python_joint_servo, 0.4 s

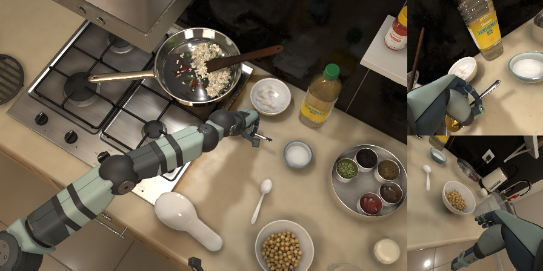R joints 134 -5 57 82 57 -11 -2, 561 34 129, 0 0 -100, 100 0 0, 81, tips 13 -10 103, 18 89 104, 3 90 105, -11 90 102. L joints 109 24 11 36 23 -32 13, 707 451 42, 17 -25 -95, -62 -78 9, 0, tips 15 -31 91, 16 -45 92, 5 -38 53, -9 -36 47. Torso joints 691. Camera 464 -82 1388, 7 38 -92, 98 -22 -2
right.servo_j([2.331, -0.085, 0.989, 1.431, 0.997, -0.189, -0.034])
right.gripper.move(0.081)
right.move_thumb(0.013, -0.010, 0.103)
right.move_index(0.018, 0.089, 0.104)
right.move_middle(0.003, 0.090, 0.105)
right.move_ring(-0.011, 0.090, 0.102)
left.servo_j([1.905, 0.412, 0.194, 0.632, 0.409, -0.564, 0.232])
left.gripper.move(0.000)
left.move_thumb(0.015, -0.031, 0.091)
left.move_index(0.016, -0.045, 0.092)
left.move_middle(0.005, -0.038, 0.053)
left.move_ring(-0.009, -0.036, 0.047)
torso.move(0.691)

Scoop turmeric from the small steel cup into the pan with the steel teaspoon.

left.servo_j([1.920, 0.393, 0.120, 0.630, 0.322, -0.670, 0.073])
left.move_thumb(0.016, -0.040, 0.085)
left.move_index(0.017, -0.039, 0.089)
